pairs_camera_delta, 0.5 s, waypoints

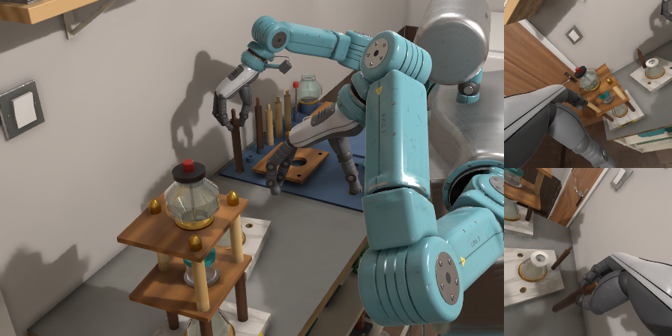R -40 -107 1442, 6 86 50, -94 21 -26, 12, tips 15 33 124, 24 61 126, 6 59 125. L 95 24 908, 6 87 50, 98 3 -17, 96, tips 15 12 123, 21 -106 124, 4 -106 125. Base. Camera 878, -6 -87 -50

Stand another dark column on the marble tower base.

R: position x=-18 y=+70 z=-175 rotation rx=-0.4 ry=-0.1 rz=+0.1 grip=-11 thumb thumb_x=+3 thumb_y=+22 thumb_z=-9 index index_x=-2 index_y=-13 index_z=-4 middle middle_x=+0 middle_y=-10 middle_z=-5 | L: position x=+0 y=+0 z=+0 | base forward=+0 left=+0 turn_left=+0.0
